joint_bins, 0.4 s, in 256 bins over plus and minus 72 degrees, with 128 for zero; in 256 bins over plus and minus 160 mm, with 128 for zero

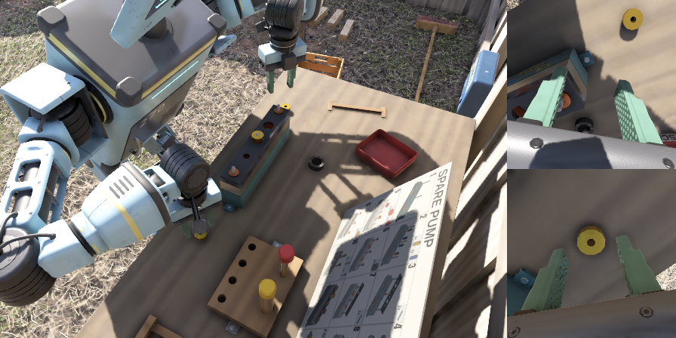R joints 120 56 -87 132 -87 92 -77, 386 -222 45, 0 0 -100, -46 -89 0, 48. L joints 141 52 -87 133 -67 95 48, 352 199 149, 0 0 -100, 56 83 0, 48. Torso joints 365. Base. Camera 735 -527 784, -35 53 -77, 84 54 -1

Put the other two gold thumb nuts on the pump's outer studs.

128 128 128 128 128 128 128 111 123 152 118 138 115 125 137 110 128 128 128 128
